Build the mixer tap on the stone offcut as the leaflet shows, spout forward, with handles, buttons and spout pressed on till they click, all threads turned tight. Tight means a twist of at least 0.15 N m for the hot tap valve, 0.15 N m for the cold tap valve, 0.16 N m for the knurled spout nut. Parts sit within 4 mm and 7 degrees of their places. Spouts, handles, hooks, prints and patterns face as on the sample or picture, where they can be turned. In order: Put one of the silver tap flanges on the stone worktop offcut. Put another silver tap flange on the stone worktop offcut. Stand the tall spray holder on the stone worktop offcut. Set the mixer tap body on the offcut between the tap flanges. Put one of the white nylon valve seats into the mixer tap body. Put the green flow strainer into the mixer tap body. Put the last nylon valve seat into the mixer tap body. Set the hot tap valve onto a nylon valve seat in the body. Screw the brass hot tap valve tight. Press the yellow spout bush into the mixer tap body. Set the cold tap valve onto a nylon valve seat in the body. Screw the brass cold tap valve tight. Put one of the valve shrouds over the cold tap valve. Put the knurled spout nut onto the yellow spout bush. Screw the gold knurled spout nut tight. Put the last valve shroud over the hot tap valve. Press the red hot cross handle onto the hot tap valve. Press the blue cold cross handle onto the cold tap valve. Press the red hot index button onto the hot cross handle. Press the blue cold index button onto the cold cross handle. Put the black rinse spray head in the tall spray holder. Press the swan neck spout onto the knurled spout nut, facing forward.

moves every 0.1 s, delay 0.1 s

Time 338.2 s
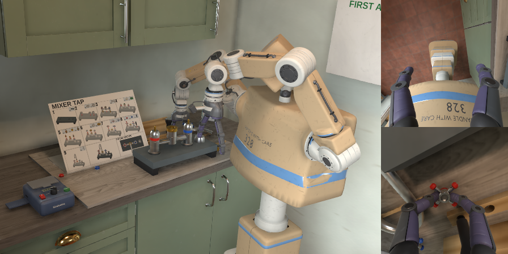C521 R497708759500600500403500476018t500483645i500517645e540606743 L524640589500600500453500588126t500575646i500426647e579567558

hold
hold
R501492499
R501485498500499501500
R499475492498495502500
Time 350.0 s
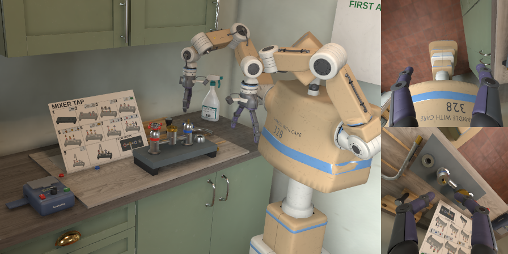C521 R503653717496600496482495402039t500472646i500528647e556576743 L555640616500600500454500589126t500575646i500426647e610567585

R502502504500501500500
R503507511500503500500
R503514522500506500500
R503520531500509500500
R503524537500512499500e503514515 L502499500
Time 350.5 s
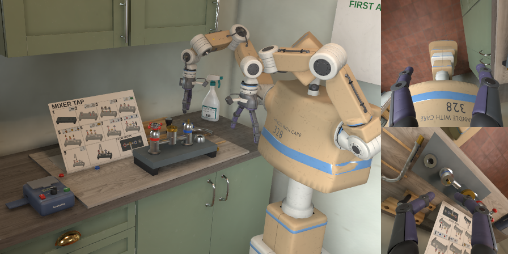C521 R503657722497600496477495403039t500472646i500528647e556578747 L555640616500600500454500589126t500575646i500426647e610567585

R504525542501514499500e505510512
R504523544501516499500e504512513
R504523545501519499500e503516515
R505522546501520499500e501517513
R504520546502520499500
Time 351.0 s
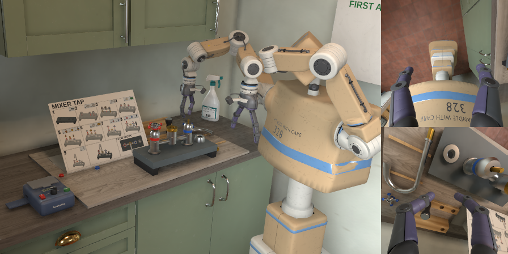C521 R504671745498600496451495413039t500472646i500528647e559586755 L555640616500600500454500589126t500575646i500426647e610567584

R504519546502520499500
R505519548502522499500
R505517548501521500500
R505516549501521500500
R504516549502520500500
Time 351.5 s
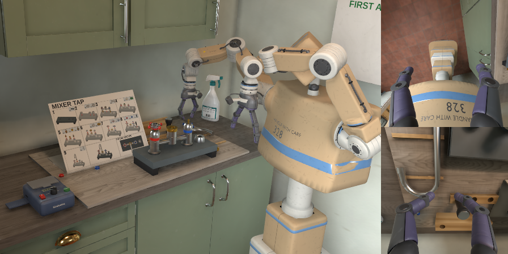C521 R506682770499600497422498438039t500472646i500528647e558595761 L555640616500600500454500589126t500575646i500426647e610567584

R504515548502519499500
R504514548502518499500
R504514548502516500500
R504514545501514500500
R503513539501511501500
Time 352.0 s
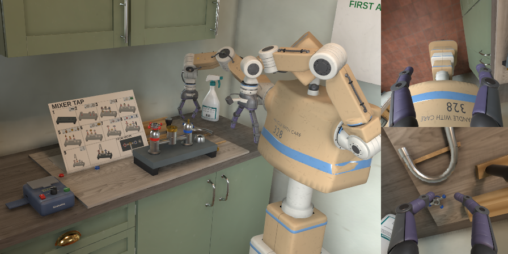C521 R507692797500600499405500468039t500472646i500528647e548607761 L555640616500600500454500589126t500575646i500426647e610567584

R503511528502507501500
R503507514501504501500
R502503505
hold
hold
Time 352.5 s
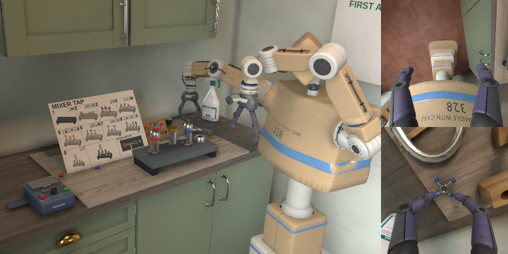C521 R507697811500600500402500480039t500472646i500528647e542619759 L555640616500600500454500589126t500575646i500426647e610567584

hold
hold
hold
R504498497
hold
hold
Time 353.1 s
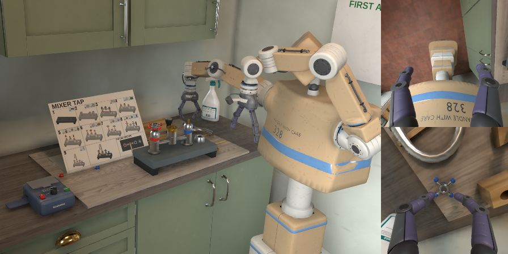C521 R507698810500600500402500480039t500472646i500528647e542619759 L555640616500600500454500589126t500575646i500426647e610567584

R503498498
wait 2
R503503498
R503508498t500504500i500495499
R503514498500501500500
R502517498t500504500i500496500
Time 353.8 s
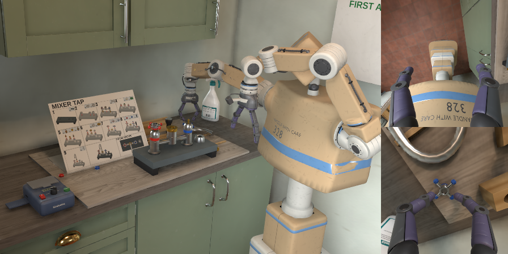C521 R508700810500600500402500480035t500474646i500526647e542619760 L555640616500600500454500589126t500575646i500426647e610567584

R502516498t500504499i500493498
R503511498t500501500i500499500
R503505498t500507498i500490497
Rt500500501i500502501
hold
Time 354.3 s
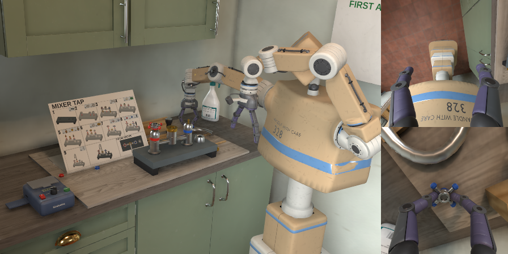C521 R507708810500600500402500481022t500480645i500518645e542623760 L555640616500600500454500589126t500575646i500426647e610567584

Rt500501500i500499500
Rt500510497i500486496
Rt500517494i500475490
Rt500501500i500499500
Rt500508497i500490496
